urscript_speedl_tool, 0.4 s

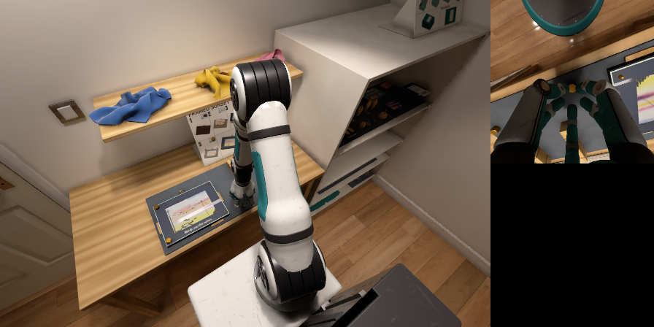R -10 849 492, 0 100 0, -71 0 70, 27, tips 0 -22 147, 22 -7 147, 13 18 146, -13 17 146, -20 -7 147. Base. Head -32 50. Camera 911, 0 77 64, 100 0 0

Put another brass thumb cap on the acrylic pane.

speedl(in_tool([-0.002, -0.002, 0.077, -0.01, -0.02, 0.00]), a=5)
rq_move(210)
set_thumb([0.000, 0.000, 0.000])
set_index([0.000, 0.000, 0.000])
set_middle([0.000, 0.000, 0.000])
set_ring([0.000, 0.000, 0.000])
set_little([0.000, 0.000, 0.000])
set_base([0.000, 0.000, 0.000])
set_head([0.00, 0.00])
